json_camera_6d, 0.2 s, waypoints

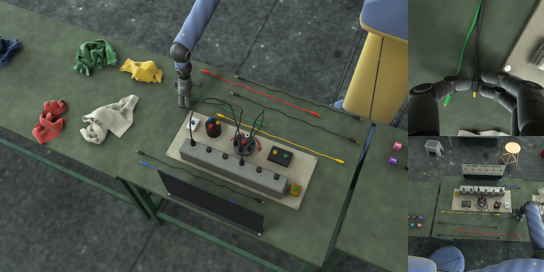R -86 -177 2094, 2 51 86, -12 86 -50, 17, tips 0 -20 159, 15 19 160, -15 19 160. Base. Camera 2623, -9 -47 -88
{"arm": {"position": [-0.086, -0.177, 2.094], "rotation": [0.992, 0.092, -0.081, -0.121, 0.857, -0.502], "gripper": 0.017, "thumb": [0.000, -0.020, 0.159], "index": [0.015, 0.019, 0.160], "middle": [-0.015, 0.019, 0.160]}, "base": [0.000, 0.000, 0.000]}

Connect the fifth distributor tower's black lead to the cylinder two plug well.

{"arm": {"position": [-0.090, -0.174, 2.097], "rotation": [0.992, 0.093, -0.081, -0.121, 0.857, -0.502], "gripper": 0.017, "thumb": [0.000, -0.021, 0.159], "index": [0.015, 0.020, 0.160], "middle": [-0.015, 0.019, 0.160]}, "base": [0.000, 0.000, 0.000]}
